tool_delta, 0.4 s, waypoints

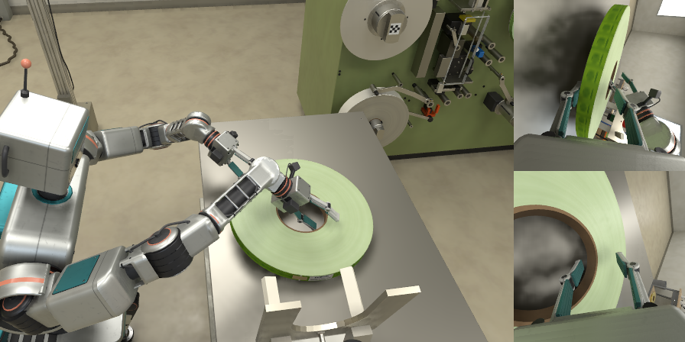R 220 1033 877, 70 71 -3, 70 -69 -16, 74. L 22 1020 1037, 76 39 -52, 32 -92 -23, 70. Camera 2045, 1 69 72, 100 -2 0

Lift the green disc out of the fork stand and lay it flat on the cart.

R499497502500500500500 L499487508518500500503
